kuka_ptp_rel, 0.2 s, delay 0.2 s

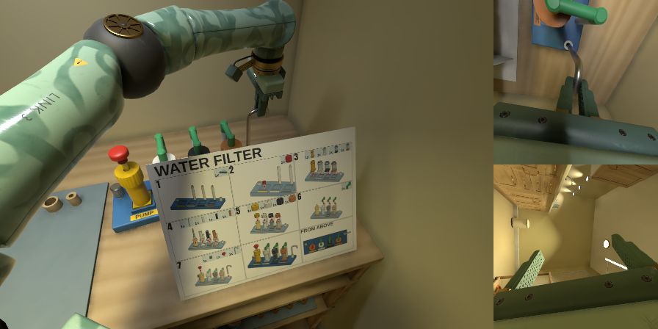R joints 5 21 -120 34 -64 108 -150, -190 -203 744, -79 54 29, 0 -47 88, 110. L joints 105 9 -113 41 132 -96 8, 655 173 1081, 14 12 -98, 76 62 18, 10. Torso joints 385. Base. Camera 127 27 1424, 67 23 -71, 33 -94 0

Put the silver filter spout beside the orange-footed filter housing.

R: PTP_REL {A1 0.02, A2 0.03, A3 0.02, A4 0.09, A5 0.01, A6 -0.06, A7 0.07}
L: PTP_REL {A1 -1.05, A2 0.46, A3 0.12, A4 0.61, A5 -1.22, A6 1.80, A7 -0.35}
L: GRIP(0.0)
